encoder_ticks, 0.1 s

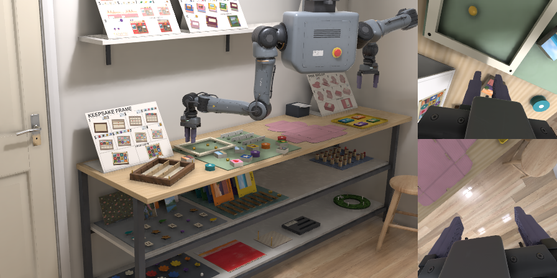R joints -36 106 16 102 -66 9 111, 389 -533 303, 0 0 -100, 0 -100 0, 94. L joints -2 -2 51 100 0 -96 -100, 274 539 92, 0 1 -100, -76 -65 0, 24. Torso joints 669. Base. Camera -2386 1228 908, 92 -27 -28, -28 -96 1
1638,3259,2224,3206,1294,2146,3310,94,2022,2022,2627,3182,2049,953,907,24,669,0,0,2048

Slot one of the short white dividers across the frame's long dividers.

1639,3258,2224,3206,1293,2146,3309,94,2016,2019,2521,3187,2069,953,964,24,669,0,0,2048
